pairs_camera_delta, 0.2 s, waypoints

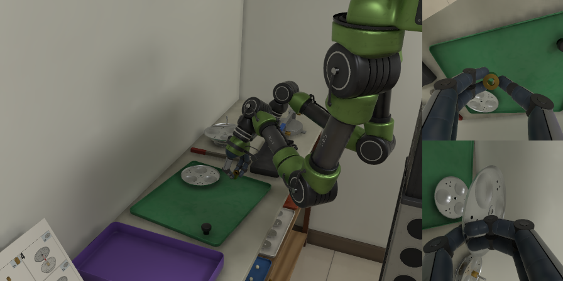R 85 -40 1718, -90 30 32, -40 -85 -34, 0, tips 0 -28 147, 12 -22 113, -12 -23 114. L 81 110 1588, -4 79 61, -76 37 -53, 11, tips 0 15 145, 12 -14 147, -12 -14 146. Base. Camera 964, 2 -89 -45

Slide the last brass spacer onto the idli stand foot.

R: position x=+0 y=+1 z=+0 rotation rx=+0.0 ry=-0.1 rz=+0.0 thumb thumb_x=+0 thumb_y=+8 thumb_z=-2 index index_x=+0 index_y=-2 index_z=-2 middle middle_x=+0 middle_y=-4 middle_z=-2 | L: position x=-28 y=-8 z=-9 rotation rx=+12.9 ry=-14.3 rz=-9.4 grip=-11 thumb thumb_x=+0 thumb_y=-10 thumb_z=-4 index index_x=+0 index_y=+9 index_z=-4 middle middle_x=+0 middle_y=+8 middle_z=-4 | base forward=+0 left=+0 turn_left=+0.0
